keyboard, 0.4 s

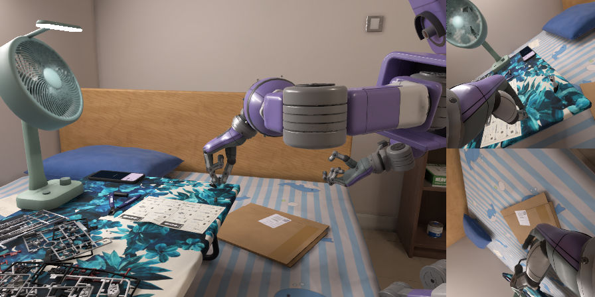R 327 317 1086, -96 -25 15, -22 95 21, 23, tips 17 21 107, 17 73 108, 6 43 74, -10 40 66. L -6 283 847, 0 100 1, 99 0 -15, 0, tips 15 -39 124, 16 -57 125, 7 -44 63, -10 -42 56. Camera 563, 0 24 97, 100 -1 0

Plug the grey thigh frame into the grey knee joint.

L> a6 f9 s8 q27 thumb 2 0 0 middle 0 -1 -1 ring 0 -1 -1
